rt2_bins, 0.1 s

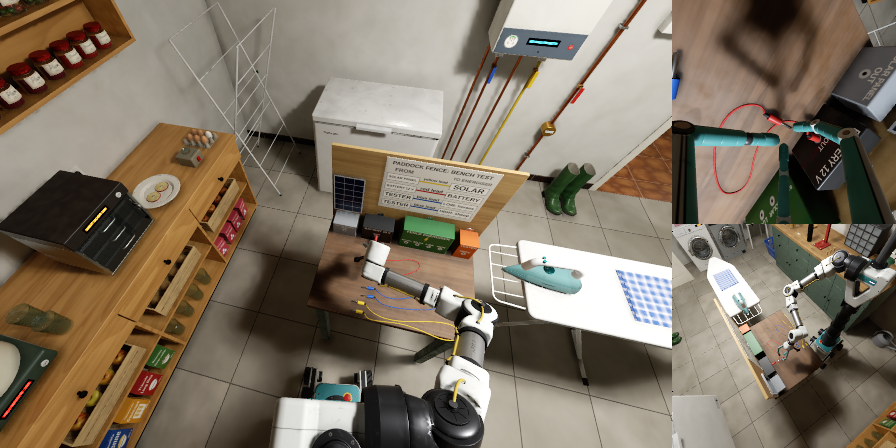R 654 -143 871, 46 -7 -89, 88 -13 46, 25, tips 0 -13 167, 19 11 200, -19 11 200. Base. Camera 49 -3 2001, 56 3 -83, 6 -100 0

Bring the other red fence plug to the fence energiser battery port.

0 127 128 120 127 122 125 218 128 128 128 128 128 128 128 128 128 128 128 128
